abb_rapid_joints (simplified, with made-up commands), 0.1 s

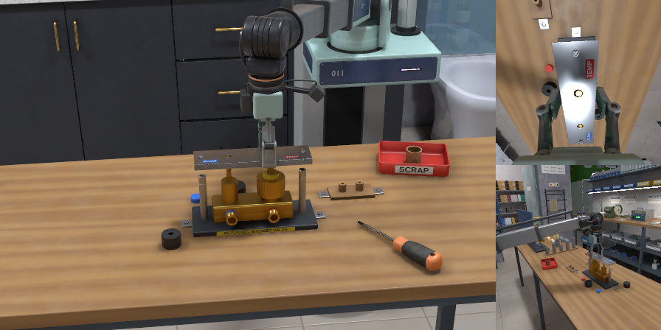R joints 23 101 201 201 0 -101 67, 831 -333 146, 0 0 -100, 100 -1 0, 58. Torso joints 503. Base. Camera 2130 -461 798, -89 6 -46, 8 100 -2
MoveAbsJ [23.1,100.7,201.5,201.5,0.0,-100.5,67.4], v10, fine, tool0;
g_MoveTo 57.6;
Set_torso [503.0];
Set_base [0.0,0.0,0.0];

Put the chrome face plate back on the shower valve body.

MoveAbsJ [23.1,100.3,200.9,200.9,-0.1,-100.1,67.4], v40, fine, tool0;
g_MoveTo 49.8;
Set_base [0.0,0.1,0.0];
